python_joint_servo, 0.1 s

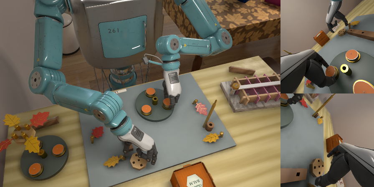R joints 63 19 -49 82 44 -68 -15, 628 -76 58, 21 -14 -97, 58 82 1, 52, tips 15 1 124, 15 92 126, 6 44 74. L joints 53 31 -63 130 19 -102 72, 444 99 54, 1 -3 -100, -100 -1 -1, 20, tips 15 -21 124, 15 -68 125, 7 -44 63. Torso joints 248. Base. Camera 874 -144 715, -60 17 -78, 29 96 -1
right.servo_j([1.108, 0.327, -0.864, 1.438, 0.772, -1.184, -0.259])
right.gripper.move(0.052)
right.move_thumb(0.015, 0.001, 0.124)
right.move_index(0.015, 0.092, 0.126)
right.move_middle(0.006, 0.044, 0.074)
left.servo_j([0.929, 0.546, -1.099, 2.268, 0.338, -1.786, 1.253])
left.gripper.move(0.020)
left.move_thumb(0.015, -0.021, 0.124)
left.move_index(0.015, -0.068, 0.125)
left.move_middle(0.007, -0.044, 0.063)
torso.move(0.248)
base.move(0.000, 0.000, 0.000)

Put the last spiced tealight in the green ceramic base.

right.gripper.move(0.053)
right.move_index(0.015, 0.092, 0.125)
left.servo_j([0.916, 0.559, -1.099, 2.271, 0.325, -1.758, 1.257])
left.gripper.move(0.005)
left.move_thumb(0.015, -0.032, 0.122)
left.move_index(0.016, -0.058, 0.122)
left.move_middle(0.006, -0.044, 0.063)
